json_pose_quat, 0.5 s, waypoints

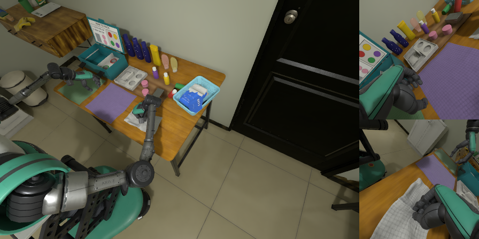R 527 -140 728, 1 -1 -100, -16 99 -1, 0, tips 16 35 124, 21 50 125, 4 48 126, -12 47 122, -28 49 109. L 555 223 801, 0 1 -100, -95 30 0, 34, tips 15 -22 125, 21 -71 125, 4 -71 125, -12 -71 122, -28 -73 109. Base. Camera 227 -613 1528, 42 30 -86, 48 -87 -7
{"right": {"position": [0.527, -0.140, 0.728], "rotation": [0.004, -0.081, 0.997, -0.004], "gripper": 0.000, "thumb": [0.016, 0.035, 0.124], "index": [0.021, 0.050, 0.125], "middle": [0.004, 0.048, 0.126], "ring": [-0.012, 0.047, 0.122], "little": [-0.028, 0.049, 0.109]}, "left": {"position": [0.555, 0.223, 0.801], "rotation": [0.005, -0.591, 0.807, 0.003], "gripper": 0.034, "thumb": [0.015, -0.022, 0.125], "index": [0.021, -0.071, 0.125], "middle": [0.004, -0.071, 0.125], "ring": [-0.012, -0.071, 0.122], "little": [-0.028, -0.073, 0.109]}, "base": [0.000, 0.000, 0.000]}

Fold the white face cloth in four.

{"right": {"position": [0.527, -0.141, 0.758], "rotation": [0.001, -0.081, 0.997, -0.004], "thumb": [0.019, 0.069, 0.107], "index": [0.019, 0.030, 0.115], "middle": [0.005, 0.037, 0.120]}, "left": {"position": [0.556, 0.223, 0.800], "middle": [0.004, -0.072, 0.125]}}
